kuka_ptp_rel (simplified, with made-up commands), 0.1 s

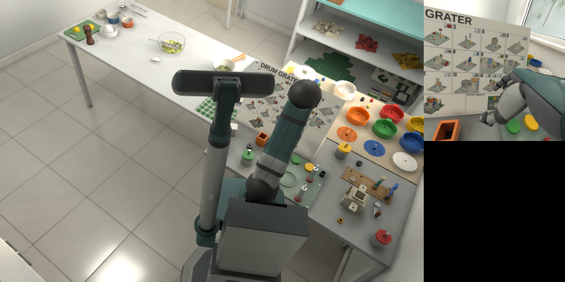R joints 23 25 137 -30 44, 520 -159 1014, 44 27 -86, 55 -84 2, 41, tips 15 9 124, 15 85 126, 6 43 74. Torso joints 734. Base. Camera -526 179 2150, 63 1 -78, 11 -99 7

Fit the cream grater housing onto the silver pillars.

PTP_REL {A1 3.09, A2 1.19, A3 0.39, A4 -2.91, A5 1.47}
GRIP(40.8)
